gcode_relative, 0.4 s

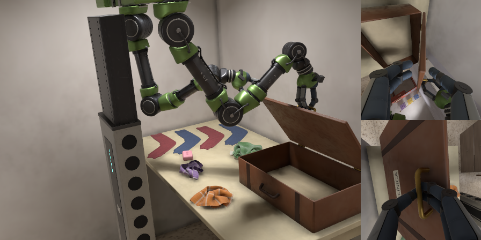R 537 -402 368, -23 -26 -94, -97 0 24, 0, tips 0 -5 144, 12 2 144, -12 0 144. L 485 -170 385, 48 -57 -66, 81 0 58, 32, tips 0 25 145, 12 -25 146, -12 -25 146. Base. Camera -450 -1434 815, 38 87 -31, 90 -42 -9

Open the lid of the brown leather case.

T1 G91 G1 X0.0 Y0.0 Z0.0 A0.0 B0.0 C0.0 S0.1
T2 G91 G1 X14.2 Y-16.9 Z-20.9 A0.0 B0.0 C0.0 S34.2
T2 M100 (thumb) 0.0 5.8 1.5
T2 M100 (index) 0.0 -3.1 1.8
T2 M100 (middle) 0.0 -3.1 1.8
